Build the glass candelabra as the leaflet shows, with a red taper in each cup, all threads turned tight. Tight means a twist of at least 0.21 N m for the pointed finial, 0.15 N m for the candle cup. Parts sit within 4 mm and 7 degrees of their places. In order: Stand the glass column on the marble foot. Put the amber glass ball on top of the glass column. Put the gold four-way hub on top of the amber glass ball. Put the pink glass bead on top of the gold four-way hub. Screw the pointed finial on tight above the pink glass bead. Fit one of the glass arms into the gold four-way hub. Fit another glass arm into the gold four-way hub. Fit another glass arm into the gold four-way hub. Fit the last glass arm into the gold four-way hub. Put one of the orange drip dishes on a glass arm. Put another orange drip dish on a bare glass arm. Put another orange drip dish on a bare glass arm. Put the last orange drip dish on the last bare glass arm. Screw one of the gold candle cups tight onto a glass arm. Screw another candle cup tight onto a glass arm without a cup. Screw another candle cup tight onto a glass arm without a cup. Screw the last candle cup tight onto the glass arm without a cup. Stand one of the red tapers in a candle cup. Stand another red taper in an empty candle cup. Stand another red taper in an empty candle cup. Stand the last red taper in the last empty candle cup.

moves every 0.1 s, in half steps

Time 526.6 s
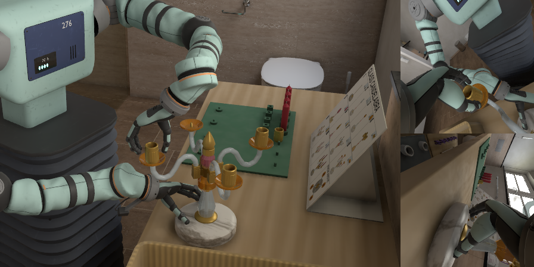C529 R499695509574558468545492589080t502494603i513589604m503585605e398651464 L476643495502600501600498502042t513488605i520433605m506433605e501601564

L499498503499442498500
L500498500499418498500
L500498500497406499500
L500498500496404500500t500497500i500503500m500503500
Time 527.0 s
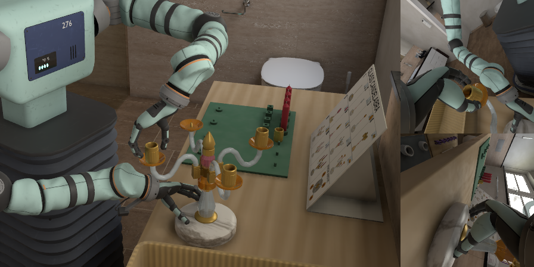C529 R499695509574558468545492589080t502494603i513589604m503585605e398651464 L476643494504600502583496555043t513488605i520433605m506432605e508601575

L498498501496406500500t500495500i500505500m500505500
L498498501496408500500t500495500i500505500m500505500
L497498499496424500500t500495500i500505500m500505500
L499496498496444502500t500495500i500505500m500505500
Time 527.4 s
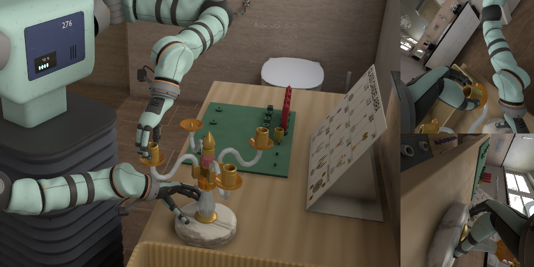C529 R499695509574558468545492589080t502494603i513589604m503585605e398651464 L476643494503600501531498595033t513483605i520438605m506438605e512592582

L500498500498470501500t500495500i500505500m500505500
Lt500495500i500505500m500505500
Lt500499500i500505500m500505500
Lt500498500i500501500m500501500
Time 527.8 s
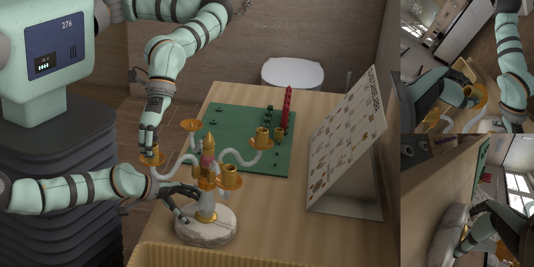C529 R499695509574558468545492589080t502494603i513589604m503585605e398651464 L476643494503600501519499598025t513481605i520444606m506443606e512591582

Lt500488497i499504499m499505498
L501498502500504500500t502477493i499509497m499509496
L501498502500518500500t503471489i498513496m499513495
L500498500501534502500m500513495
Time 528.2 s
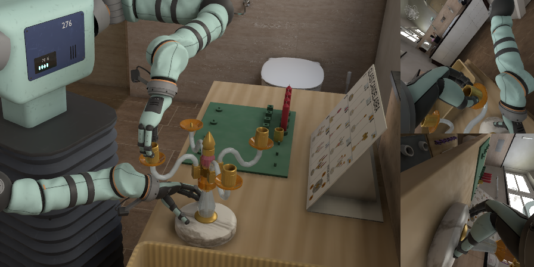C529 R499695509574558468545492589080t502494603i513589604m503585605e398651464 L476643494503600501528499596022t514478604i520444605m505443605e512591583

L500498500503552501500t502473490i498514496m500514495
L500498500502564499500
L501498502501570502500t501473490
L499498503501570502500
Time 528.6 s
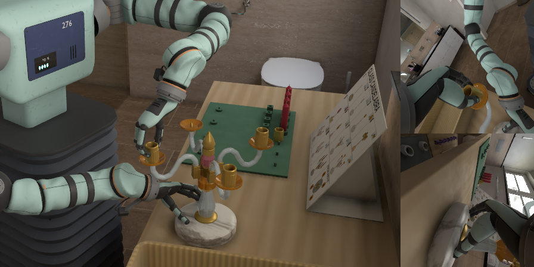C529 R499695509574558468545492589080t502494603i513589604m503585605e398651464 L476643495502600501569498572022t515478605i520444606m506444605e511597580

L498498501502564499500
L500500500502556499500
L500500500502548499500t497472489m499511495
L500500500502544499500
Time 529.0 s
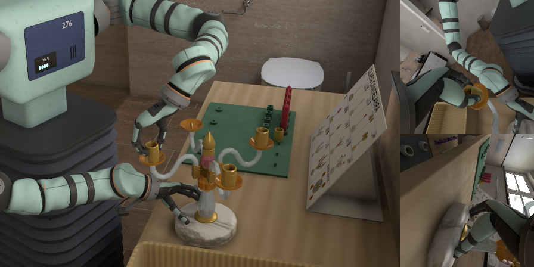C529 R499695509574558468545492589080t502494603i513589604m503585605e398651464 L476643495502600501592497539020t518478605i520445605m504445605e507600573

L500498500502538499500t494473489m500511495
L500498500502530499500
L500498500500524500500
L500498500500518500500t492474489
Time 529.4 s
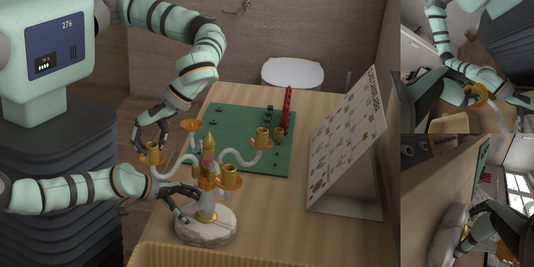C529 R499695509574558468545492589080t502494603i513589604m503585605e398651464 L476643495502600500598498518020t519477604i520444606m504445605e504601568

L498498501502510499500
hold
Lt490474489
hold
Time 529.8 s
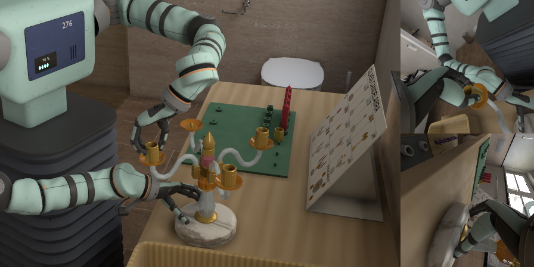C529 R499695509574558468545493589081t502494603i513589604m503585605e398651464 L476643495502600501599498516020t519478604i520445606m504445605e504601567

hold
Lt495487496i499507498m501506498
Lt501500500i500499500m500501500
Lt500501500m500499500
Lt500501500i500498500m500498500
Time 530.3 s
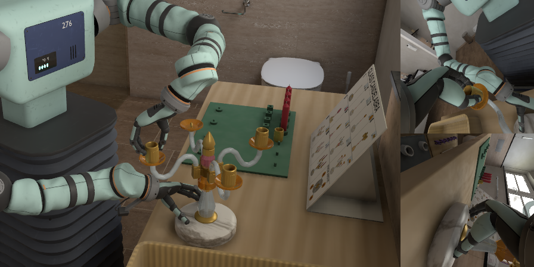C529 R499695509574558468545492589080t502494603i513589604m503585605e398651464 L476643495502600501599498516024t520480605i520443606m504444605e504601567

Lt499501500i500498500m500497500
Lt499502500i500497500m500497500
Lt496508500i500492500m500491500
Lt495508500i500492500m501492500
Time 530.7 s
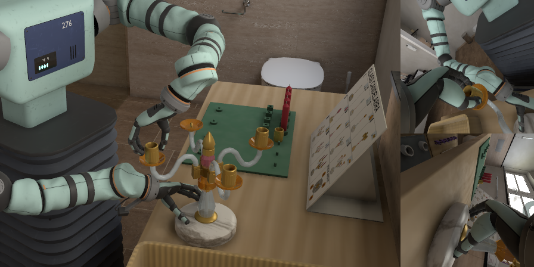C529 R499695509574558468545492589080t502494603i513589604m503585605e398651464 L476643495502600501599498515034t517484605i520438606m504437605e504600567

Lt495506500
Lt497502500
Lt498500500
Lm501500500
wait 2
L501500502499486498500t499501500i500499500m500499500
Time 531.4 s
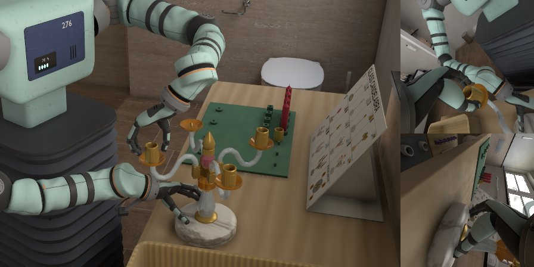C529 R499695509574558468545492589080t502494603i513589604m503585605e398651464 L476643495502600501599498516041t513488605i520434606m506434605e504600567

L501500502499470498500
L501498502498454501500
L501498502498442501500t500497500i500503500m500503500
L501500502497436499500t500495500i500505500m500505500
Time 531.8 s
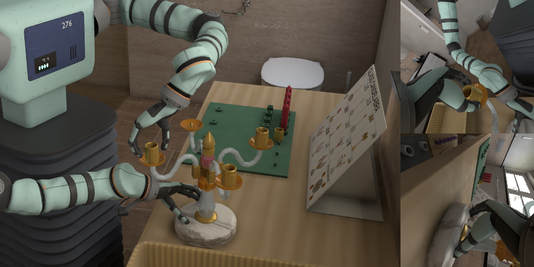C529 R499695509574558468545492589080t502494603i513589604m503585605e398651464 L476643495503600501588497547042t513488605i520433606m505433605e508601574

L500498500497438499500t500495500i500505500m500505500
L498496501498448501500t500495500i500506500m500505500e513478529
L498496501498462501500t500496500i500506500m500505500
L500498500498480501500t500496500i500506500m500505500
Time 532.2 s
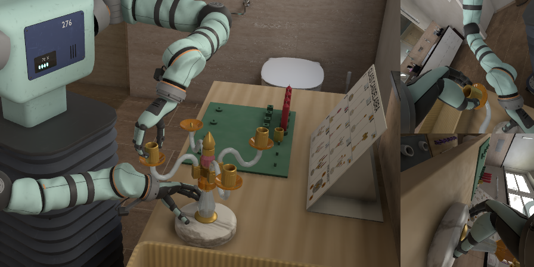C529 R499695509574558468545492589080t502494603i513589604m503585605e398651464 L476643495503600501563497577029t513482605i520441606m505440605e511596581

Lt500495500i500506500m500505500
Lt500498500m500506500
Lt501491498i499505498m500504498
Lt502481494i499510496m499508496
L501500502500504500500t503472490i498513495m499512494
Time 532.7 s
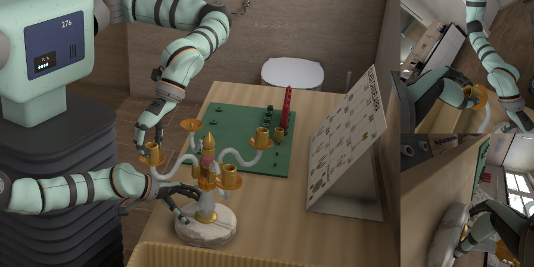C529 R499695509574558468545492589080t502494603i513589604m503585605e398651464 L476643495502600501561498579023t513480605i520445605m505443605e511596581

L501498502500512500500t502474491
L500498500500522500500t501475491i498514496m500514495
L500498500502534499500t500478492i498512496m500512495
L500498500502542499500t499483495i499510498m500510497
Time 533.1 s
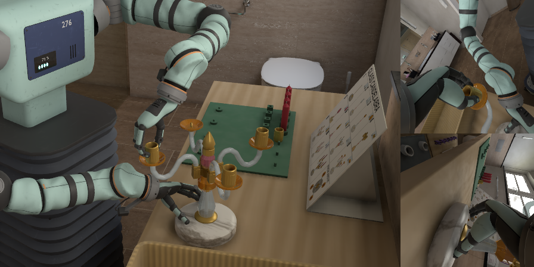C529 R499695509574558468545492589080t502494603i513589604m503585605e398651464 L476643495503600501573497568021t516478604i520445605m505444605e510598579

L500500500501542502500t497479493i498511497m500510496
L500498500501540502500t497476492i498513496m501510496
L501498502502534499500t496474490i498514495m501511495
L500500500502528499500m501510496
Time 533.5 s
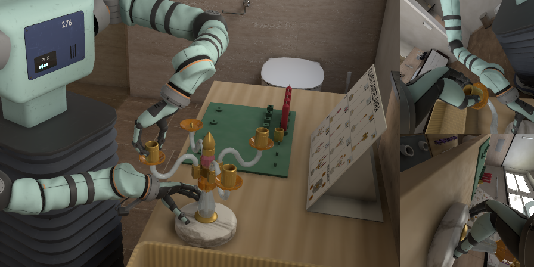C529 R499695509574558468545492589080t502494603i513589604m503585605e398651464 L476643495503600501590497544021t518479604i520445606m505445605e507600574

L500500500500522500500t494474490
L500500500500516500500t493474490
L501498502
L501498502500504500500t492475491
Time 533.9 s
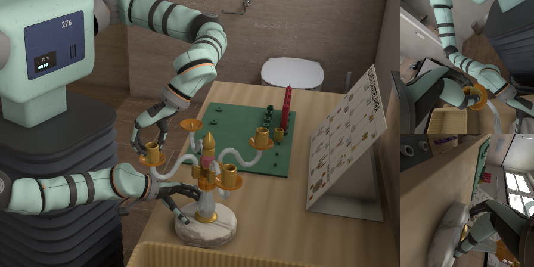C529 R499695509574558468545492589080t502494603i513589604m503585605e398651464 L476643495502600501594497533020t517477604i520446605m505444605e506601571

Li498512496m500513495
hold
hold
Lt496487496i499506498m500507497
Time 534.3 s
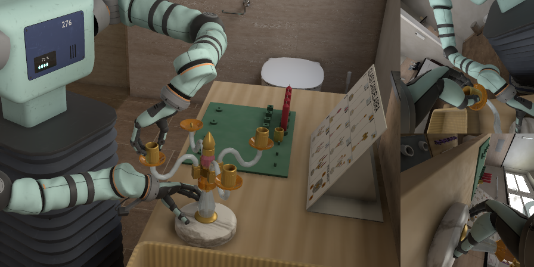C529 R499695509574558468545492589080t502494603i513589604m503585605e398651464 L476643495502600501595498532020t517477604i520447605m506444605e506601571

Lt501500500i500499500m499500500
Lt500501500m500499500
Lt500502500i500499500m500499500
Lt499502500i500498500m500498500
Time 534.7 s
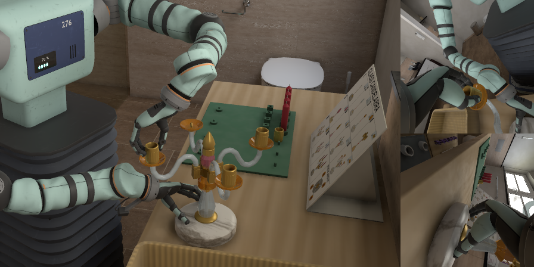C529 R499695509574558468545492589080t502494603i513589604m503585605e398651464 L476643495502600501595497532024t518480604i520444605m505441605e506601571

Lt499502500i500498500m500498500
Lt497508500i500490500m500492500
Lt497508500m500492500
Lt497506500m500495500
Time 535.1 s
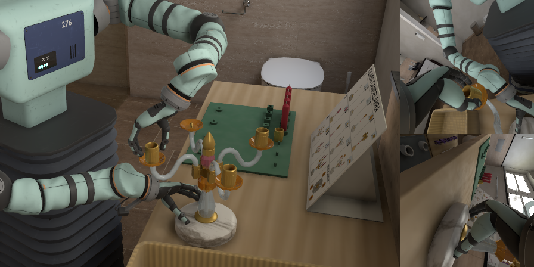C529 R499695509574558468545492589080t502494603i513589604m503585605e398651464 L476643495502600501595497532039t515486604i520435605m505434606e506601571

Lt497502500
hold
hold
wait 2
L500484500
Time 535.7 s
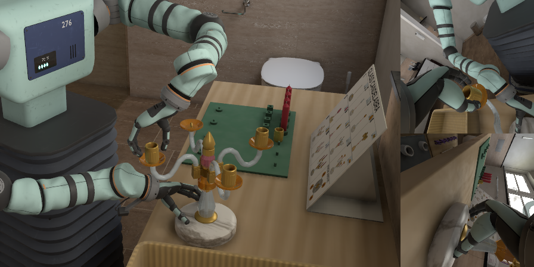C529 R499695509574558468545492589080t502494603i513589604m503585605e398651464 L476643495502600501595497532041t513488604i520434605m505433606e506601571

L503466501t500501500i500499500m500499500
L510452506500496500500
L522446511500490500500
L547462526500478500500
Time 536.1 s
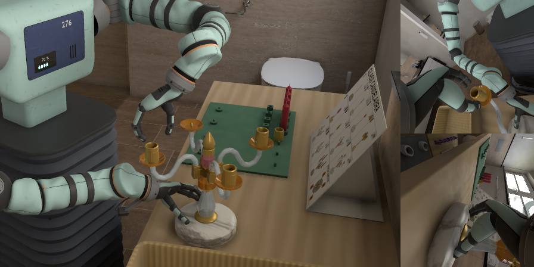C529 R499695509574558468545492589080t502494603i513589604m503585605e398651464 L480633496503600501593497538043t513488604i520433605m505433606e507595573

L571482538500470500500
L581490544500466500500e527488565
L584492545500462500500e524488569
L584492545501462502500e519492567
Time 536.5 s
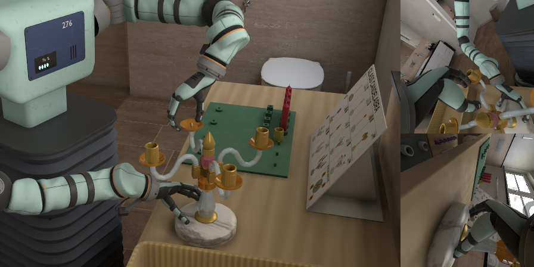C529 R499695509574558468545493589081t502494603i513589604m503585605e398651464 L498631506502600501579498561043t513488604i520433605m505433606e513593587

Rt510502502 L581492544500464500500
L577492546500464500500
L573496550500462500500
Rt510500502m501501500 L571496551500462500500
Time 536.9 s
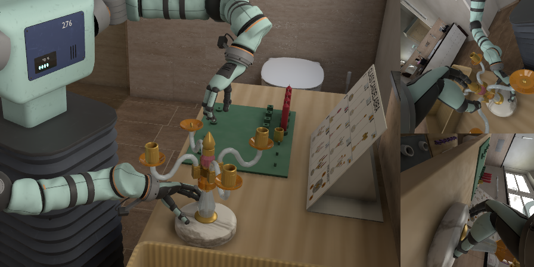C529 R499695509574558468545492589080t502494603i513589604m503585605e398651464 L515630516501600501558498581043t513488604i520433605m505433606e516592602

L568496553500464500500
L562498556500464500500
Rt510501502m500499500 L559500558500462500500
R499510498t510502502i504496502 L556500561500462500500e492486563
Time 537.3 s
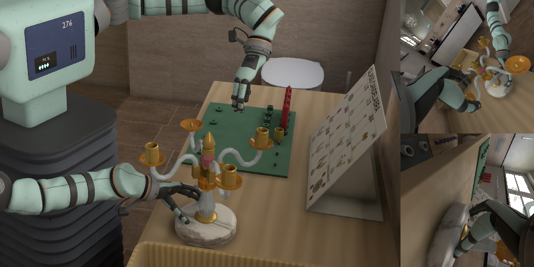C529 R499695509574558468545492589081t502494603i513589604m503585605e398651464 L529630529501600501533499594043t513488604i520433605m505433606e515590616

L551500564500464500500
L549502565500464500500
L548504563500462500500
Rt510503502 L546504564502462499500
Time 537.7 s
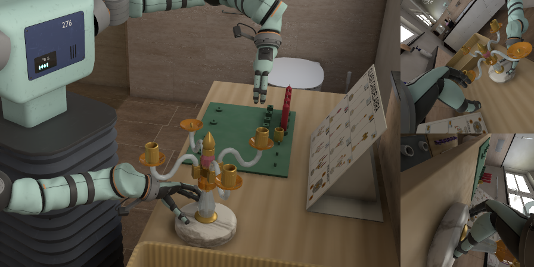C529 R499695509574558468545492589081t502493603i513589604m503585605e398651464 L540631543500600501505499600043t513488604i520433605m505433606e512588630

Rt510507503i504493503m501498500 L544504563502464499500
Rt510509503i504492503 L541508562500464500500
Rt510508503 L540510560500462500500
Rt510506503 L537512560500462500500
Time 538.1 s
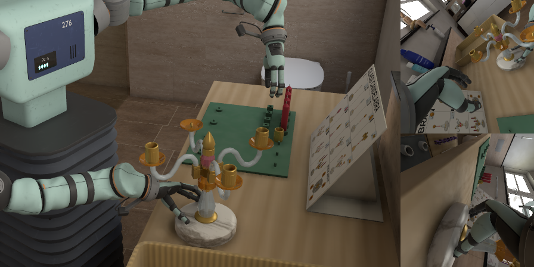C529 R499695509575558468545492589078t502494603i513587604m503583605e398651464 L549633557500600501476499597043t513488604i520433605m505433606e508586640

Rt510504503i505495502m500501500 L535514559499464498500
Rt510503502i505496502 L530518559499464498500
Rt510502502m500502500 L526520556500462500500
Rt510502502i505497501 L523522553502462499500
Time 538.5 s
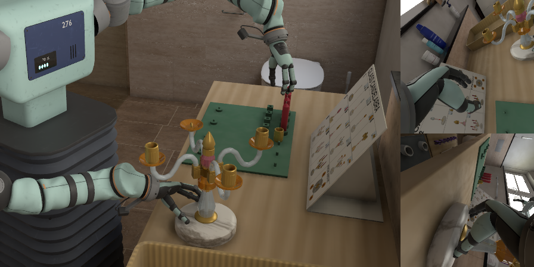C529 R499695509575558468545492589079t502494603i513587604m503584606e398651464 L556638570500600500449500586043t513488604i520433605m505433606e503584648

Rt510501502 L520524553502464499500
L518528553500464500500
Rt510502502 L517530550500462500500
Rt510503502i505497501 L513532547500462500500
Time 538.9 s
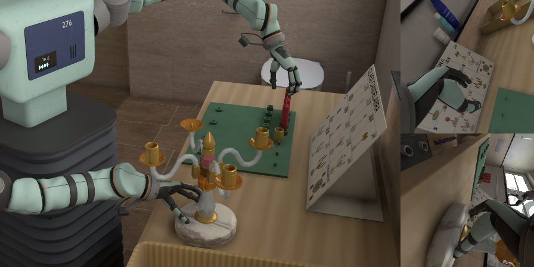C529 R499695509575558468544492589079t502494603i513586605m503584606e398651464 L560644582500600500427500568043t513488604i520433605m505433606e500583653

L511532548502464499500
L508534547502464499500
L508534547500462500500
Rt510502502i505498501 L509534549500462500500
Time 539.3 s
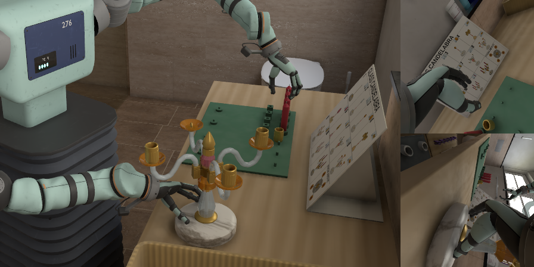C529 R499695509575558468544492589079t502493603i513586605m503584606e398651464 L562652593499600500411500545043t513488604i520433605m505433606e497583656

L509534549501464497500
Rt510501502 L510534546501464497500e496498505
Rt510502502 L510534546500462500500e502504499
Rt510503502 L508532547500462500500
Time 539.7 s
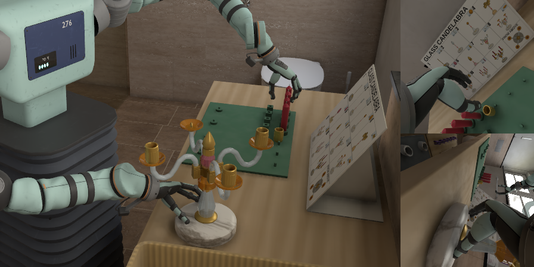C529 R499695509575558468544492589079t503494603i513586605m503584606e398651464 L565661604500600500402500518043t513488604i520433605m505433606e496584657

R498510496t510505503i505496502 L508536547502464499500
Rm501500500 L508552538500468500500
L506568529500476500500
Rt510503502 L502570517502486499500
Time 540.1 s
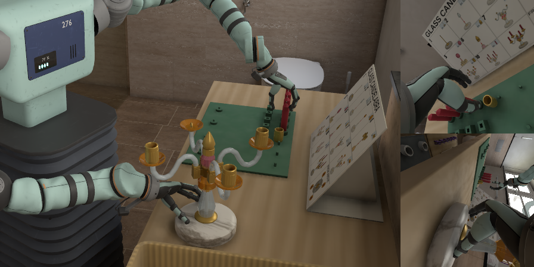C529 R499695509575558468545492589079t503494603i513587604m503584606e398651464 L566674612500600500400500497043t513488604i520433605m505433606e498589657

Ri505496502 L500562504
L500546500
L499530498
Rt510503502i505497501 L496514497
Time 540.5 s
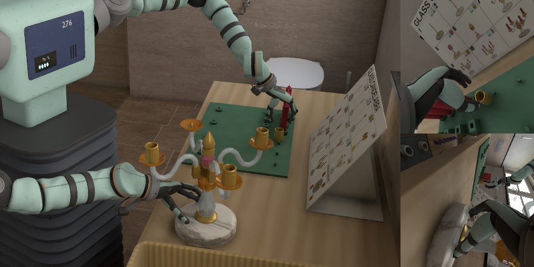C529 R499695509574558468545492589079t503494603i513587604m503584606e398651464 L566683612500600500400500496043t513488604i520433605m505433606e500596654

Rt510502502m500501500
hold
Rt510501502
Rt510502502
Rt510504503i505497502m501500500
Rt510506503i504495502m500499500
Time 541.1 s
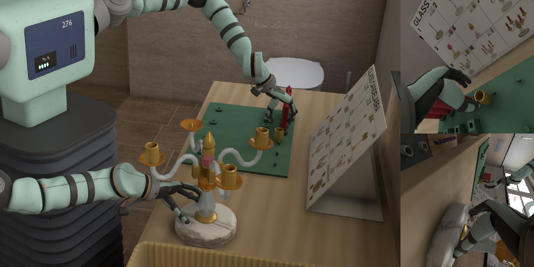C529 R499695509575558468544492589079t503493603i513586605m503584606e398651464 L566684612500600500400500496043t513488604i520433605m505433606e500597654

Rt510507503 L498496496
Rt510506503
Rt510505503i505495502
Rt510504503
Rt510503502i505496502m501500500 L497496499
hold
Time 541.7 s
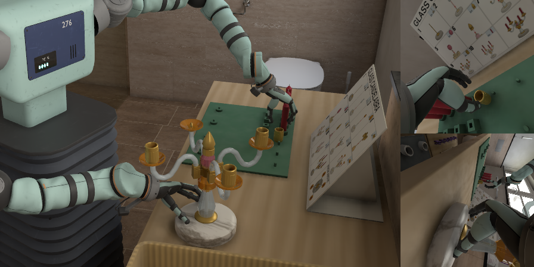C529 R499695509575558468545492589079t503494603i513587605m503584606e398651464 L566683612500600500400500496043t513488604i520433605m505433606e500597654

hold
Rt510503502i505497501m500501500
Rt510502502
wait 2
Rt510503502 L499510498
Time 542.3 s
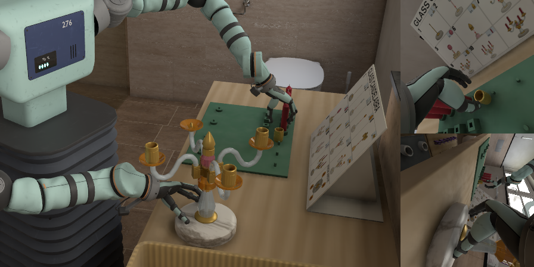C529 R499695509575558468544492589079t503493603i513586605m503584606e398651464 L566684612500600500400500496043t513488604i520433605m505433606e500597654

Rt510504503i505497502 L501522497
L501532497
L499538498
Rm500499500 L499532498500502500500
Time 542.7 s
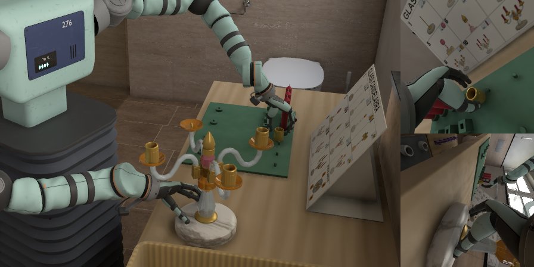C529 R499695509575558468544492589080t503494603i513588604m503585606e398651464 L566692612500600500400500496043t513488604i520433605m505433606e501602652

R498510496 L500522500
L497510499500500500500
Ri504495502m501500500
Rt510502502
Ri504496502m500501500 Lt500497500i500503500m500503500
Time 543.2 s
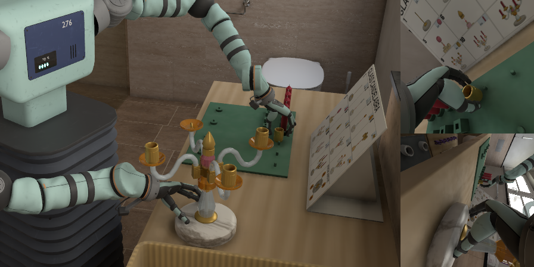C529 R499695509574558468545493589080t503494603i513588604m503584606e398651464 L566694612500600500400500497043t513488604i520433605m505433606e501604652

Rt510506503i504493502m500499500 Lt500495500i500505500m500505500
Lt500495500m500505500
Rt510505503i504494502 Lt500495500i500505500m500506500
Rt510504503i505496502m500501500 Lt500496500i500505500m500506500
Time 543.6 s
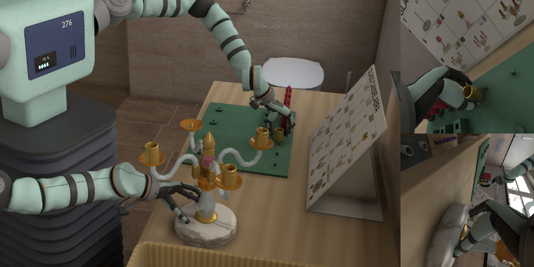C529 R499695509575558468544492589078t503494603i513586605m503583606e398651464 L566694612500600500400500497033t513483605i520438605m505438606e501604652

Rt510503502i505497501 Lt500496500i500505500m500506500
Rt510502502 Lt500496500i500505500m500506500
Ri505497501 Lt500496500i500505500m500501500
Lt500501500i500505500
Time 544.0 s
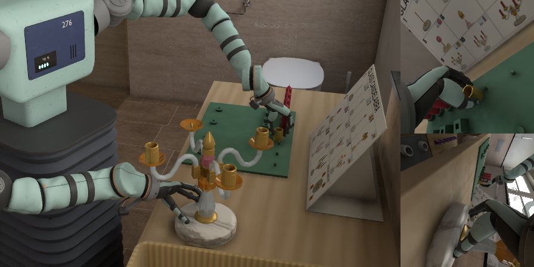C529 R499695509575558468545492589079t503494603i513586605m503584606e398651464 L566694612500600500400500497025t513481605i521444605m505443606e501604652

Lt500496499i499502499m500504498
Lt501488497i499504498m500508497
Lt501484496i499505498m500508497
Lm500507498
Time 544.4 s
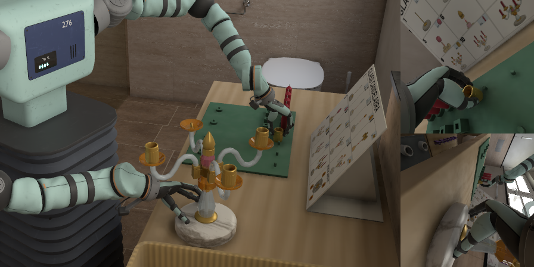C529 R499695509575558468544492589079t503494603i513586605m503584606e398651464 L566694612500600500400500497023t513480604i520445605m505444605e501604652

hold
hold
L500490500
L500484500
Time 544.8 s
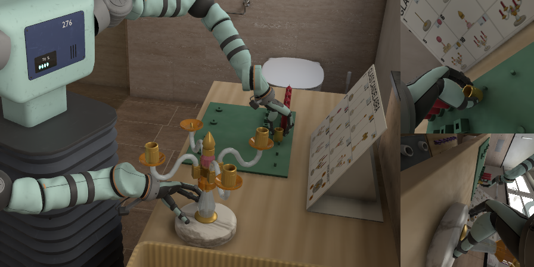C529 R499695509575558468545492589079t503494603i513586605m503584606e398651464 L566694612500600500400500497023t513480604i521445605m505444606e501604652

L499480498
L499476498
L498466496
L496454493500502500500e498466505
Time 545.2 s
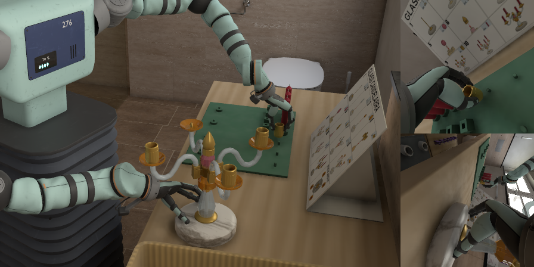C529 R499695509575558468545492589079t503494603i513586605m503584606e398651464 L566689612500600500400500497023t513480604i521445605m505444606e501600653

L488442477500508500500
L478436457500514500500t501485496i499507498m500508497
L470430441498518501500t501483495m500509496
L467426431498522501500t501481495i498508498m499510496
